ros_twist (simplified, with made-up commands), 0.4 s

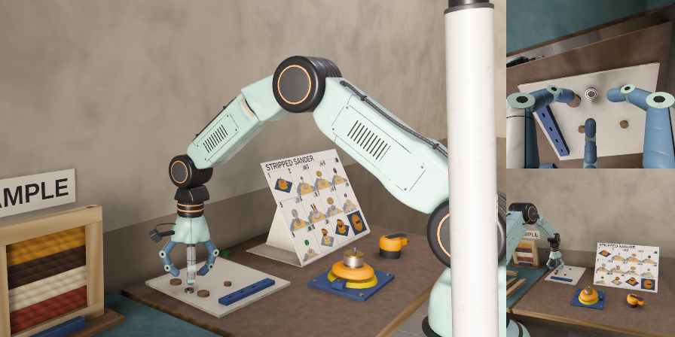R 577 1 894, 0 0 -100, 71 -70 0, 52, tips 0 -34 135, 30 17 136, -30 17 135. Base. Camera -204 850 1365, 57 -80 -18, -81 -59 3

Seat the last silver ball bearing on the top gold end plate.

twist: {linear: {x: 0.004, y: 0.001, z: -0.025}, angular: {x: 0.00, y: 0.00, z: 0.00}}
gripper: {position: 0.042}
thumb: {thumb_x: 0.000, thumb_y: 0.007, thumb_z: -0.004}
index: {index_x: -0.010, index_y: -0.004, index_z: -0.005}
middle: {middle_x: 0.010, middle_y: -0.005, middle_z: -0.005}
cmd_vel: {linear: {x: 0.000, y: 0.000}, angular: {z: 0.000}}
